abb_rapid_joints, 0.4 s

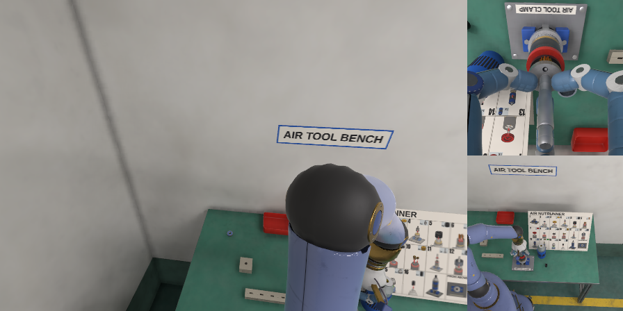R joints -4 15 -69 130 19 46 -115, 227 -276 172, 0 0 -100, 80 60 0, 16, tips 0 -17 133, 14 8 133, -14 8 133. Torso joints 540. Base. Camera 27 125 789, 83 -25 -50, -28 -96 0
MoveAbsJ [-4.2,14.9,-69.0,130.0,19.2,46.3,-114.8], vmax, fine, tool0;
g_MoveTo 16.2;
Set_thumb [0.0,-16.7,132.9];
Set_index [13.9,7.7,132.9];
Set_middle [-13.7,7.7,133.1];
Set_torso [539.8];
Set_base [0.0,0.0,0.0];

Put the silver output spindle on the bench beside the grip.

MoveAbsJ [-4.4,14.6,-69.1,130.2,18.9,46.1,-114.8], vmax, fine, tool0;
g_MoveTo 0.0;
Set_thumb [0.0,-10.9,132.9];
Set_index [7.4,4.2,133.0];
Set_middle [-9.7,5.7,132.9];
Set_base [0.1,0.1,0.0];
